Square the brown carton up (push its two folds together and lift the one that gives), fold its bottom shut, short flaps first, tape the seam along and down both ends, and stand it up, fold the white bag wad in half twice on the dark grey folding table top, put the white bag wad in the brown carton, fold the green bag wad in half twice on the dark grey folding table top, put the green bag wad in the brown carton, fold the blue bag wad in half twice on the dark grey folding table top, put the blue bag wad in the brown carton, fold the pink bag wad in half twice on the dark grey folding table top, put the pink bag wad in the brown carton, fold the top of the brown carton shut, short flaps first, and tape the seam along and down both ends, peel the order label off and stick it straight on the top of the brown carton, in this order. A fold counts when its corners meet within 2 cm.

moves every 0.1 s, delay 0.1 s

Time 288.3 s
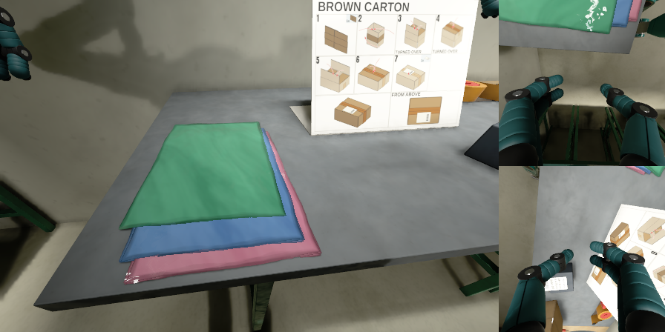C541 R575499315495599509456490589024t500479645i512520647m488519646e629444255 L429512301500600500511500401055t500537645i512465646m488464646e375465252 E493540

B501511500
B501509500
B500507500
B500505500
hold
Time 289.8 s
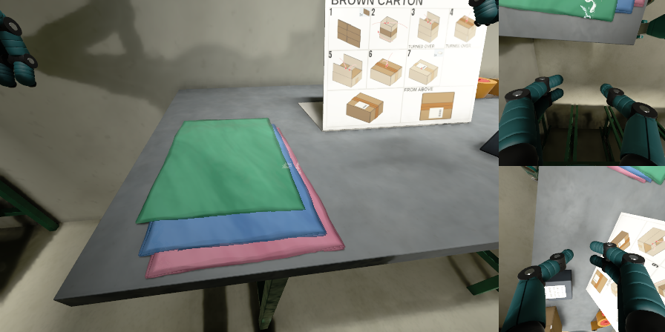C541 R575501315495600507456491590024t500479645i512520647m488519646e630448257 L429514302500600498511498401055t500537645i512465646m488464646e374470254 E493540

R500520499501500500500e503526502 L500520500e496530507
R500517499e503523501 L500517500501500500500e496527506
R500515499501500500500e502522500 L500515500e497526506
R499513500e502522500 L500512500501500500500e498525506
R500507500501500500500e501519500 L500506500e499520506
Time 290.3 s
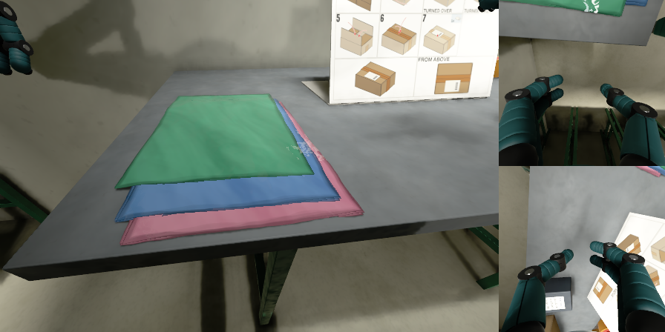C541 R574497317496600508456491590024t500479645i512520647m488519646e631445261 L429510303500600499511499401055t500537645i512465646m488464646e372470260 E493540

R500500500e501510499 L500500500501500500500e500509503
R500498499501500500500e501503499
hold
L500503500
hold
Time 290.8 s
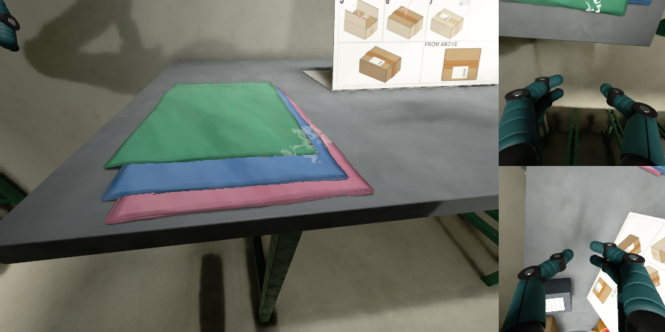C541 R574492318495599510456489589024t500479645i512520647m488519646e631444261 L429505304500600500511500401055t500537645i512465646m488464646e371469262 E493540

R499492500500498501500t500505500i500495500m500496500 L507501506502500500500e504497506
R496469498502492504500 L524502520509500501500e511489518
R492451496504488507500i500495500 L538504532514501502500e520492530
R488448495504487508500t500505500i500495500m500496500 L543504536516501502500e527503535
R481456493504486509500i500495500m500496500 L543504537517501502500e530510534
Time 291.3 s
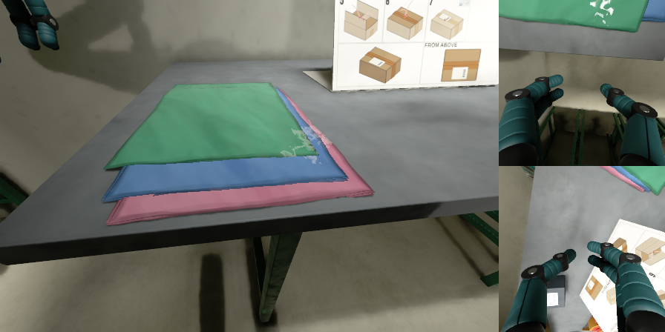C541 R572480317489599512449484584016t500483645i512516647m488516646e631441259 L438506312498599511510511401055t500537645i512465646m488464646e376466269 E493540

R471469489504486509500t500504500i500495500m500496500 L543504538517501502500e532511532
R461482485504486508500t500505500i500494500m500496500 L543504537517501501500e533510529
R452493482504486508500i500494500m500496500 L543505537517501501500
R447499480505486508500t500505500i500494499m500496500 L543505537517501502500
R445501480505487509500t500505500m500496500 L543504537517501502500
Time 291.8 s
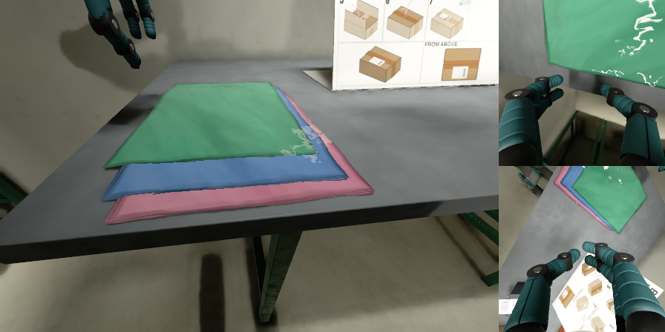C541 R554465310470594515432468566002t500490645i512508647m488511646e628444268 L462508332496591540508541409055t500537645i512465646m488464646e395471286 E493540

R445502480504487509500i500498500m500496500 L543504537517501501500
R446503480504486509500m500496500e477510533 L543505537517501501500
R449507481504486509500t500505498i500496499m500497499 L536504531514501501500e534504513
R456515483504487508500t500513493i500489495m500491496 L520502517508500501500e518500506
R463523487504488508500t500521488i500482491m500485492 L505500505503500500500
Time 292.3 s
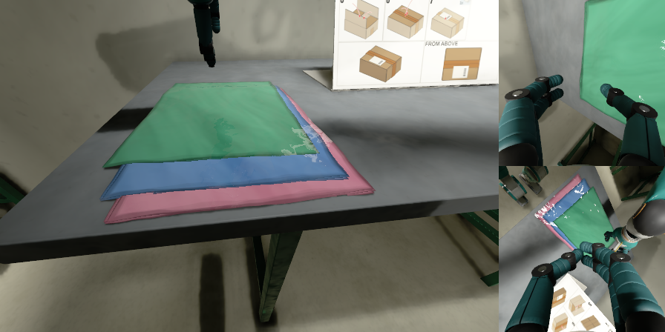C541 R524466299453587513424453544000t500494645i512505647m488506646e617450286 L484510352495576565505565424055t500537645i512465646m488464646e416475296 E493540

R471533490503488508500t500518489i500485492m500487493
R476540492503488507500t500510495i500491496m500493497
R480543492503489507500t500504498i500496498m500498499
R482540493503490507500t500498501i500501500m500502501e495544500
R487530495503492505500t500499500e483561503
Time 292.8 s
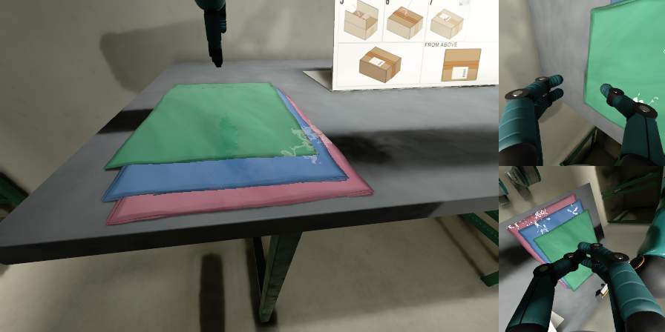C541 R508484294440580507424440524000t500498644i512503646m488504645e613466292 L486510353495574567505567426055t500537645i512465646m488464646e417475296 E493540

R490521497503494503500e464582503
R492518498502495503500e451588496 L500500500
R492518498501496502500e455573488
R490524496502495503500e468555481
R485533494503492504500e485544472
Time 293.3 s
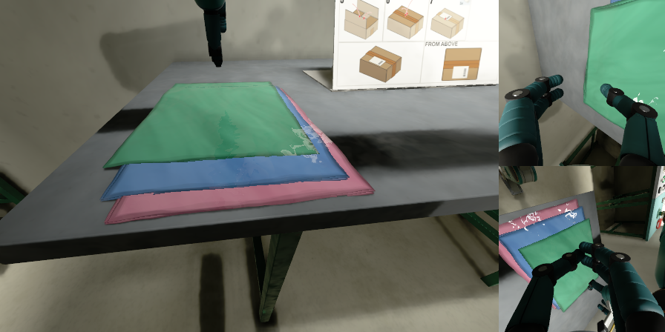C541 R502496292433574502426434512000t500496644i512504646m488505646e595505290 L486510353495575566505567426055t500537645i512465646m488464646e417475296 E493540

R482542493503490505500e497538465
R481544493504489506500e502531463
R500500500500500500500m500499500 L500500500
hold
hold
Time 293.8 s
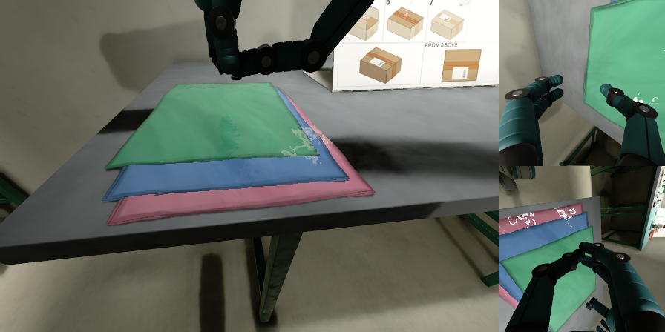C541 R497507290430571499429430502000t500496644i512504646m488505646e591518281 L486510353495575567506567426055t500537645i512465646m488464646e417475296 E493540

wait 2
R501500500i500498500
Re504496502
Re508492503
Ri500499499e509489504
hold
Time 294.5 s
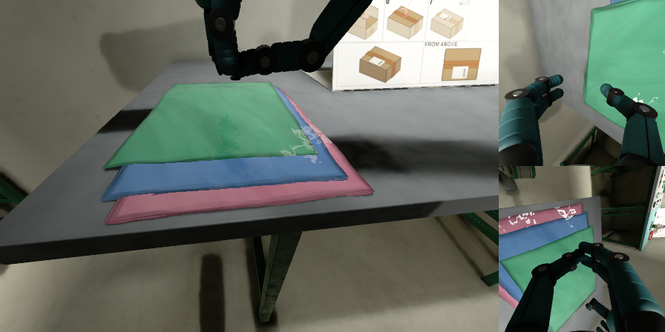C541 R497507290430571499429430502000t500496644i512503647m488505646e592516282 L486509353495574567505567426055t500537645i512465646m488464646e417475296 E493540

hold
hold
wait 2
Re507493503
Re517481507
Re522472509
